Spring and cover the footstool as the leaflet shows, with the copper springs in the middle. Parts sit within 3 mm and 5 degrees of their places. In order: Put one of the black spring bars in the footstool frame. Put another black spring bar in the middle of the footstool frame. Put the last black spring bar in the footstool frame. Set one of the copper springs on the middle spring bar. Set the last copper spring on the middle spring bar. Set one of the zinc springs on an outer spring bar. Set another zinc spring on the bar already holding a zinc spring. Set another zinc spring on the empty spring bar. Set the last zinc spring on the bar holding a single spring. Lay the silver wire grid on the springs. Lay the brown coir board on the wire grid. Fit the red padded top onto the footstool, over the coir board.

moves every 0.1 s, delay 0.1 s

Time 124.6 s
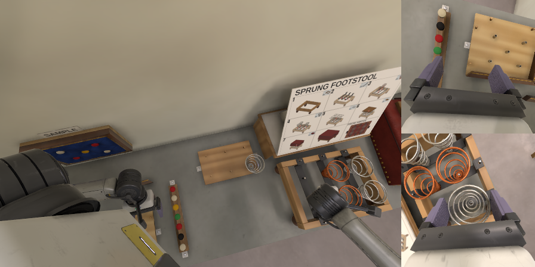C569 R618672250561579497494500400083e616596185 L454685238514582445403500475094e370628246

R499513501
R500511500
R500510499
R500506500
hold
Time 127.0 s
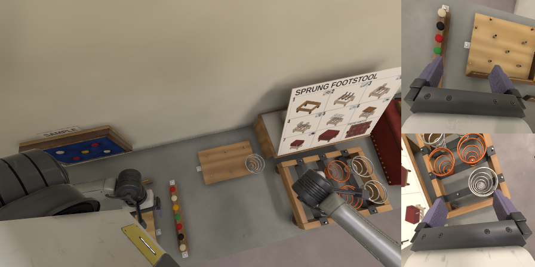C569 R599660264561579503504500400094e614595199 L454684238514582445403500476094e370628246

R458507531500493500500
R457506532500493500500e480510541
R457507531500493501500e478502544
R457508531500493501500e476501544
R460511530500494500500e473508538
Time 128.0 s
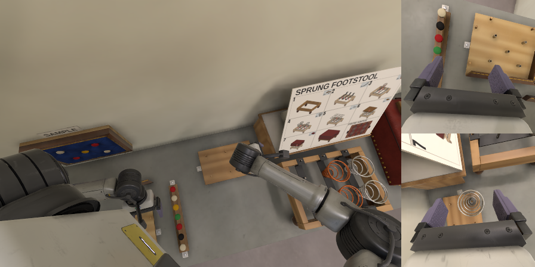C569 R564678290559579514523500403094e590607232 L454684238514582445403500476094e370628246

R500515500
R500507500
R500502500
hold
hold
R500509500
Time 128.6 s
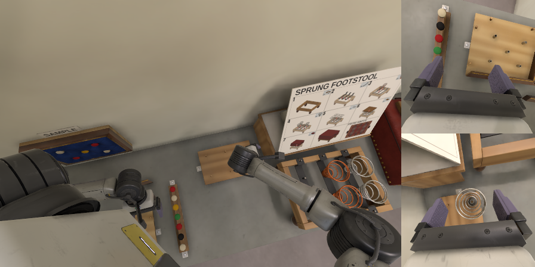C569 R564682290559579514523500403094e589610232 L454684238514582445403500475094e370628246

R500518500
R499524500
R499524500
R499519500
R500512500
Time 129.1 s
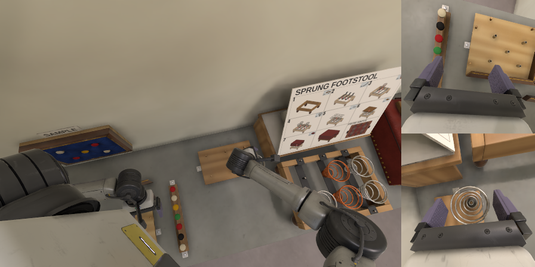C569 R563693290559579514523500403094e584616232 L454684238514582445403500476094e370628246

R500506500
hold
hold
R501500500500500501460
R501500500500500501460
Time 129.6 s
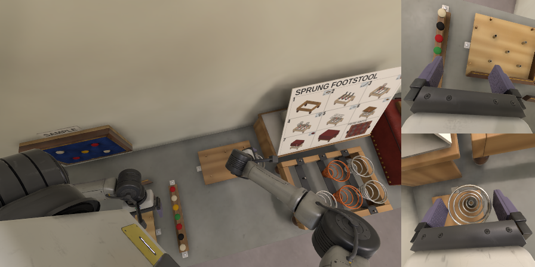C569 R563695290559580514523500403094e584616232 L454684238514582445403500475094e370628246

R500499500500500500460
hold
R500500500
R501500500500500500460
R501500500500500500490
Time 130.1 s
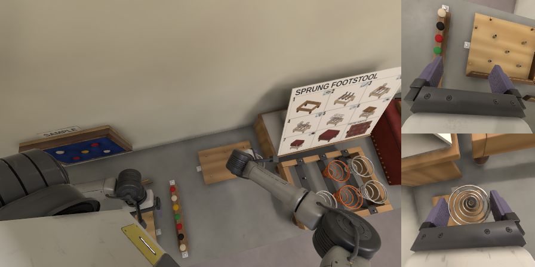C569 R563695290559580514523500403082e584616232 L454684238514582445403500475094e370628246

R500500500500500500490
R500500500500500500490
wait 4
R500490500
R500478500e509486502
R502465500500499500500e515479502
R504457500500498500500e519476499
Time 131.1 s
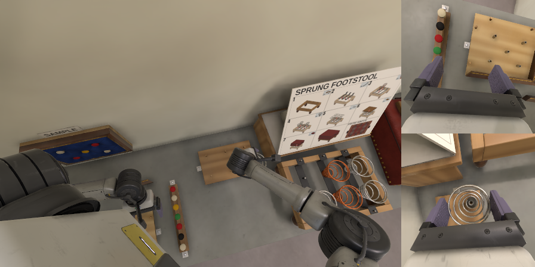C569 R564686290558580515524500403082e588611232 L454684238514582445403500475094e370628246

R510452497500496500500e524472495
R517452495500493499500e528467490
R526457493500489499500
R533464491500486500500
R538473489499484500500
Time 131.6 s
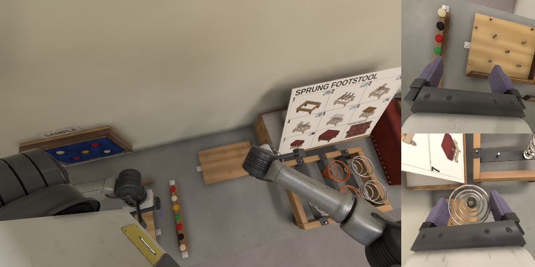C569 R575662287555580524540500408082e603594224 L454684238514582445403500475094e370628246

R540480489500483500500
R541486489500482500500e526473460
R541489488500482500500e522475459
R541490488500482500500e519477457
R541491488500482500500e515478459
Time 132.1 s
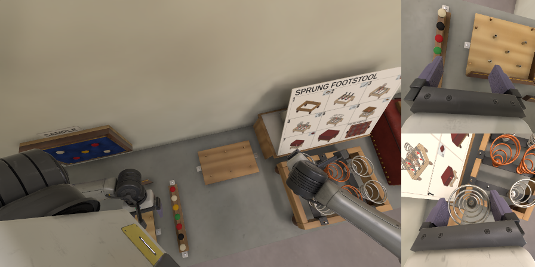C569 R597654281544580541568500426082e617580202 L454684238514582445403500475094e370628246

R540497488500482500500e511482462
R537504489500483500500e507490468
R524518492500489500500e503502481
R511529496500495500500e499513496
R502529500e497517504
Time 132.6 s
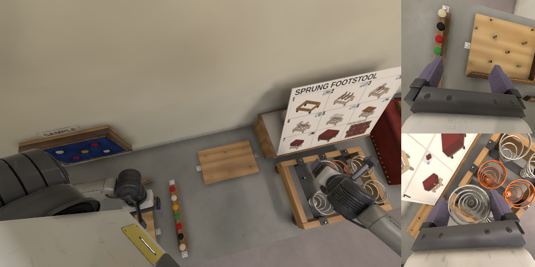C570 R612660276533580550584500445082e620578189 L454684238514582445403500475094e370628246

R500523500e497514505
R500516500
R500511500
R499506500
hold
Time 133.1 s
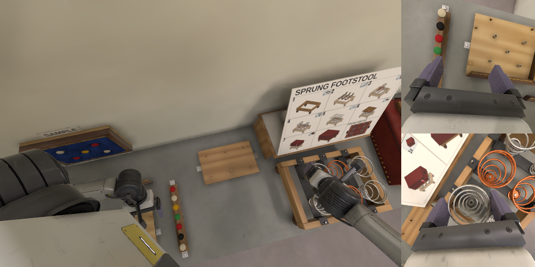C569 R612669276533580550584500445082e619583191 L454684238514582445403500476094e370628246

hold
R500506500
R499514500
R498516500
R499513500
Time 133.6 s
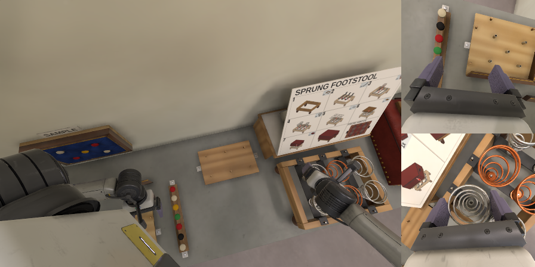C569 R612673276533580550584500445082e618587192 L454684238514582445403500475094e370628246

R500511499
R500510499e498505504
R500506500
hold
hold
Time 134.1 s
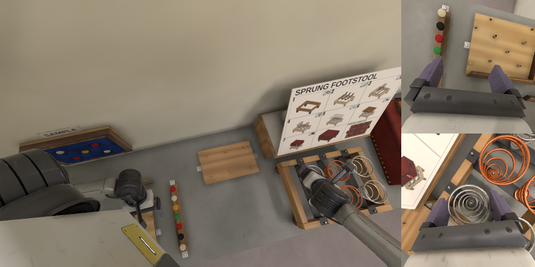C569 R612677276533580550584500445082e617589193 L454684238514582445403500475094e370628246

R500501500500500500512
hold
hold
hold
hold
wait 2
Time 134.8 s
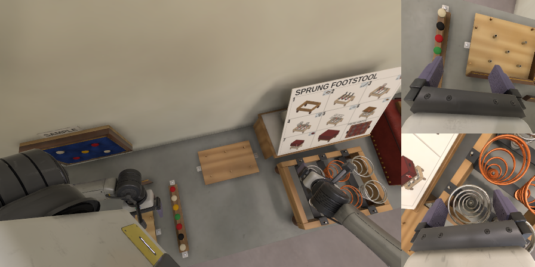C569 R612677276533580550584500445094e617589193 L454684238514582445403500475094e370628246

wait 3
R500489500
R499477499
R498464494500498500500e508474486
R495458487500495500500
R489463474500491500500e507480461
